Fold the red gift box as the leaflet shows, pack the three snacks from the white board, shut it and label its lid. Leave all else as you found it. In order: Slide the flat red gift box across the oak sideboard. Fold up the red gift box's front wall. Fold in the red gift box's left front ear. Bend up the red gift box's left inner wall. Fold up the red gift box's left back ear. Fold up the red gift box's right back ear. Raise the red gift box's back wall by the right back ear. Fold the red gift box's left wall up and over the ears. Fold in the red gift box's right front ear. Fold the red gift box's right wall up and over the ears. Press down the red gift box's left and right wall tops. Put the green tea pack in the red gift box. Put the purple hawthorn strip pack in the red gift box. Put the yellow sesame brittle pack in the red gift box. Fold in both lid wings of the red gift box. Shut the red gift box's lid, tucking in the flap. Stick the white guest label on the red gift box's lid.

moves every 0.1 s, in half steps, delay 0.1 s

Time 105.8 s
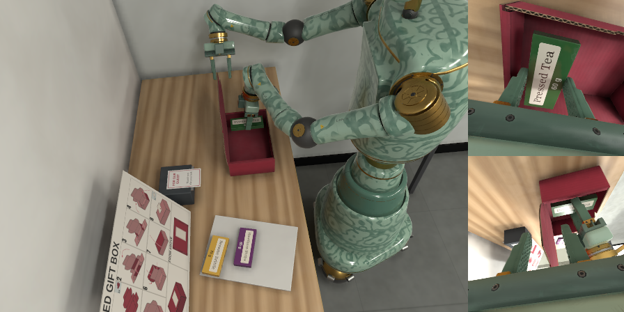C551 R471727526504577437600501507045e540700553 L493760499483599497505498400053e538707437

L499548497
L501526503
L501512506
hold
L500504500
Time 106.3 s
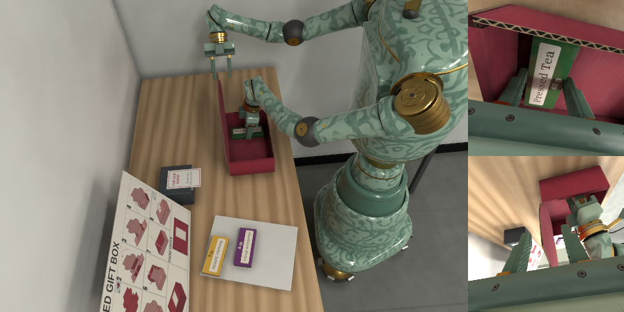C551 R471727526504577437600501507045e540700553 L493772500483598498505499400053e541709440

hold
L500504500501500498512
hold
hold
hold
hold
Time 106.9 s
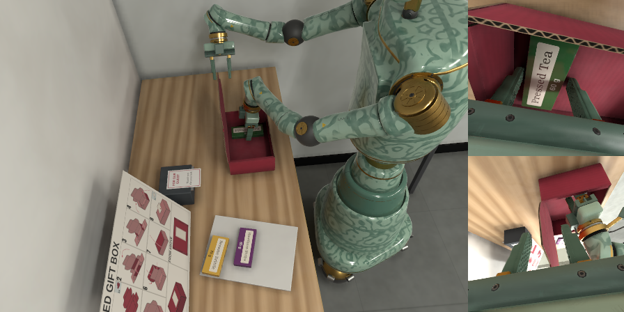C551 R471727526504577437600500507045e540700553 L493772500483599498505499400065e541709440

hold
hold
L501454498
L502410497
L501392484499498502500e476480472
L503404466499496502503e476484460
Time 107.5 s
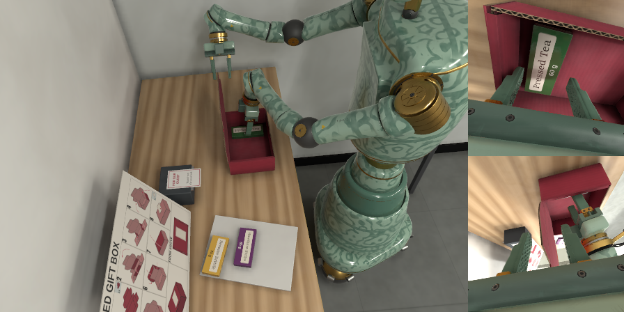C551 R471727526504577437600501507045e540700553 L493761500483599499505500400065e539708438

L506438434500492500500e483504436
L510474406498488499500
L513492388498486499500
L512494385498486499503
L514496386498486499500
